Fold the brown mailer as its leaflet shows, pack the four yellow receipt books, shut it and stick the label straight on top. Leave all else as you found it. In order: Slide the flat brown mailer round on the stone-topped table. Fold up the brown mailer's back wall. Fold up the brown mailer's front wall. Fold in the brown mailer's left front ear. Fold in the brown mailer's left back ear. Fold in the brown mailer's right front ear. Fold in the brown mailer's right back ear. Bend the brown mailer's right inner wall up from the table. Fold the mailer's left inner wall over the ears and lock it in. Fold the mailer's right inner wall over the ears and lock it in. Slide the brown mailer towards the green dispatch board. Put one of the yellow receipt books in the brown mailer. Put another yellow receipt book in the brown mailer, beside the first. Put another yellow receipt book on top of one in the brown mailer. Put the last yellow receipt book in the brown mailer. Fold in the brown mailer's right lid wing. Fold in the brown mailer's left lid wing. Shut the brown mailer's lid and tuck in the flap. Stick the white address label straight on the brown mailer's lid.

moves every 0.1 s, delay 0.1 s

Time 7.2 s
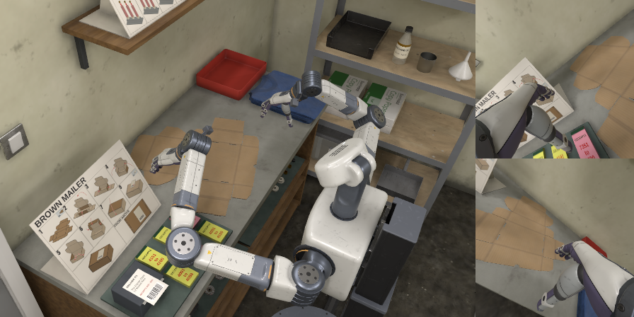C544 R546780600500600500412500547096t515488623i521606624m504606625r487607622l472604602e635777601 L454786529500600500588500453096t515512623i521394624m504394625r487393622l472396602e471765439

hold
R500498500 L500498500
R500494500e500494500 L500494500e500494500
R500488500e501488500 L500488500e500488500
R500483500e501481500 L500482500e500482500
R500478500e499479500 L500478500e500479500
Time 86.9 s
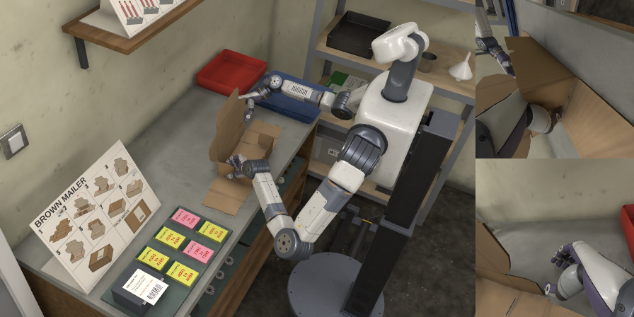C544 R510824655471564428407500538043t515518624i522576625m504576625r488577621l473579609e621793644 L502831573426565516463480409000t517458622i520445624m504448623r488449621l472447609e553798468

hold
hold
hold
hold
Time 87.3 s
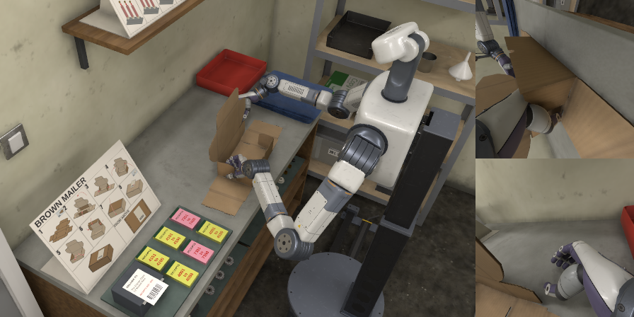C544 R509824655471564429408500538043t515518624i522576625m504576625r488577621l473579609e617792643 L502831573426565516463480409000t517458622i520445624m504448623r488449621l472447609e553798468

hold
R498502500
hold
R497502500
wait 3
R500501484
R504500469499500500500
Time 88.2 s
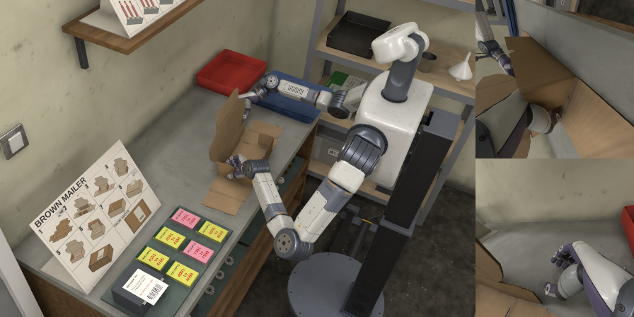C544 R508824655471564429408500538043t515518624i522576625m504576625r488577621l473579609e617792643 L502831573426565516463480409000t517458622i520445624m504448623r488449621l472447609e553798467

R517500465498500501500
R527499472495500502500
R523501472491500503500
R510502465487499504500
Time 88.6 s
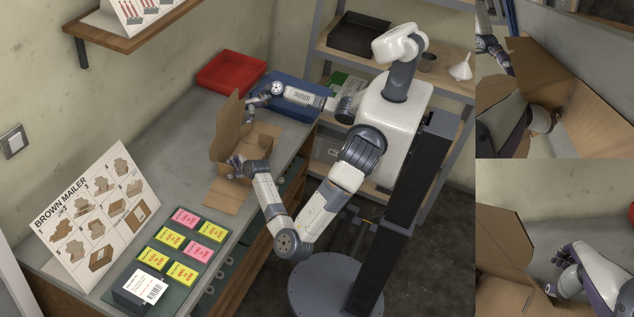C544 R516824642469561427408500539043t515518624i522576625m504576625r488577621l473579609e630800638 L502831573426565516463480409000t517458622i520445624m504448623r488449621l472447609e553798467

R497503459488499504500
R488504459492500503500
R478504464t501500501
R473503472
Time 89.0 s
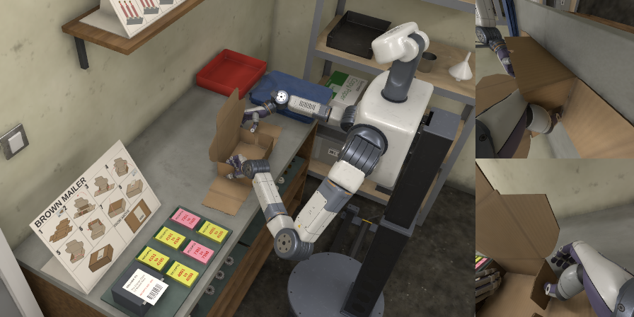C544 R515824627467549419408500538043t514518624i522576625m504576625r488577621l473579609e629804630 L502831573426565516463480409000t517458622i520445624m504448623r488449621l472447609e553798467

R478502484
Rt502501500
hold
R498501500
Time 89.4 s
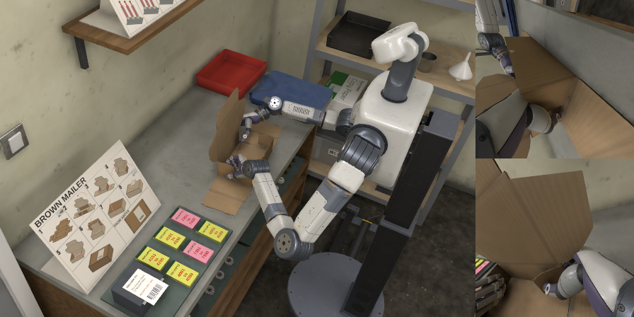C544 R508824622467548419408500538044t515517625i522576625m504576625r488577621l473579609e625804628 L502831573426565516463480409000t517458622i520445624m504448623r488449621l472447609e553798467

hold
R499501503
R506502519
R515501536501500499500t501502499
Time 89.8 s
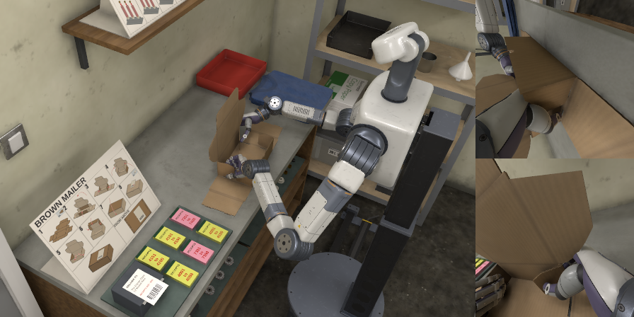C544 R509824622467548419408500538044t515517625i522576625m504576625r488577621l473579609e625804628 L502831573426565516463480409000t517458622i520445624m504448623r488449621l472447609e553798467

R525500546505500497500t500502499
R532499546509500496500t500498499i499503500m500503500r500502500l500502500
R538498542516499495500t499497500
R542499535520498494500t499493500i500506500m500506500r500506500l500505500
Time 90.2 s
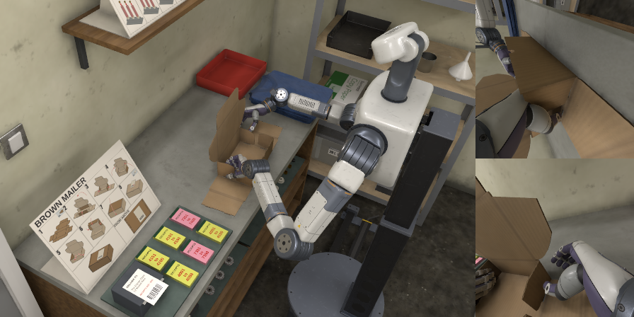C544 R518824637468554422408500538044t516518624i521577625m504577625r488577621l473579609e632801636 L502831573426565516463480409000t517458622i520445624m504448623r488449621l472447609e553798467

R543498531525496493500t499493501i500506500m500505500r500506500l500505500
R543499528528496492500m500505500r500505500l500505500
R539499523530496492500t500492500i500507500m500507500r500507500l500507499
R535500519530496491500t500495500i500505500m500505500r500505500l500505500
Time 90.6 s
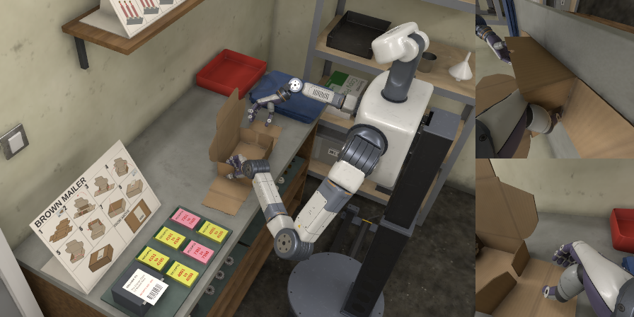C544 R539824652478582447406497534059t515510625i521584626m504584625r488584621l473586609e652794648 L502831573426565516463480409000t517458622i520445624m504448623r488449621l472447609e553798467

R529500516530496490500t500491500i500509500m500509500r500509500l500505499
R523501513529497489500t500495500i500505500m500505500r500505500l500504499e514489511
R518504510529497487500t500492500i500508500m500508500r500508500l499507497
R513508508528498486500t500494500i500506500m500506500r500506500l499507497
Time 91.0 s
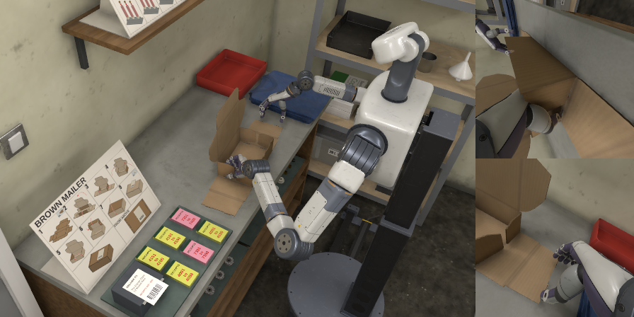C544 R551824659493598482404498529076t515501625i521593626m504592625r488593622l473592608e659790652 L502831573426565516463480409000t517458622i520445624m504448623r488449621l472447609e553798467

R508510506528497485500t500493500i500506500m500507500r500507500l499507497
R504512503526497486500
R500509501518498490500
hold
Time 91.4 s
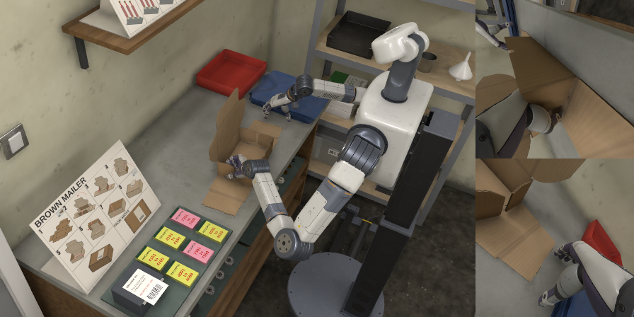C544 R556828662512598518404507526092t515493625i521600626m504600625r487601622l472600605e654790653 L502831573426565516463480409000t517458622i520445624m504448623r488449621l472447609e553798467

hold
hold
R498501500
R498504500
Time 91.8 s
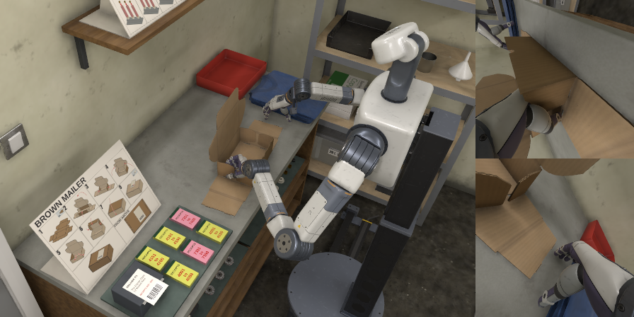C544 R556828662514597521404508526092t515493625i521600626m504600625r487601622l472600605e654790653 L502831573426565516463480409000t517458622i520445624m504448623r488449621l472447609e553798467

R498511501
R498513498
R496509494
R495504492498500500500
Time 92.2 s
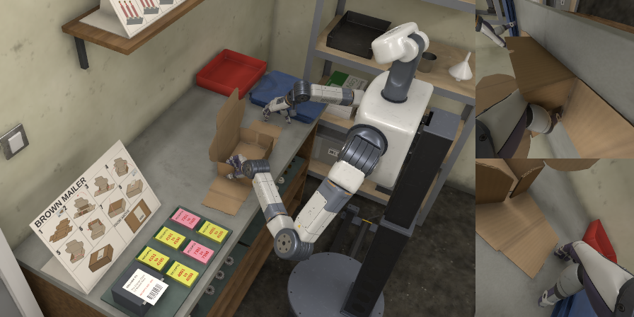C544 R556831662514597521404508526092t515493625i520600626m504600625r487601622l472600605e654790652 L502831573426565516463480409000t517458622i520445624m504448623r488449621l472447609e553798467

R495503492493500502500
R497504496486500504500i502500500
R499504501479500507500
R500504504473499509500i503500500
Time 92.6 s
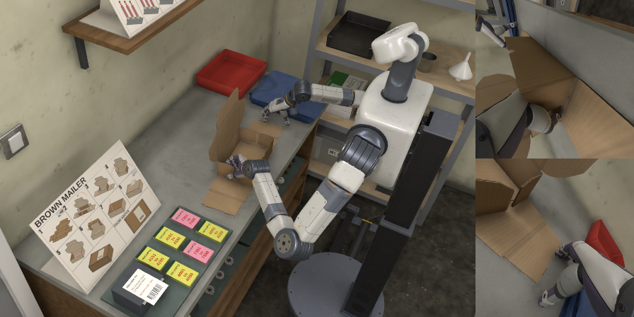C544 R555832660507600506404506526092t515493625i519600625m504600625r488601622l472600605e657790652 L502831573426565516463480409000t517458622i520445624m504448623r488449621l472447609e553798468

R500503504471499510500
R500501503470500509500i504501500
R499501501470500509500
R498499500470499510500
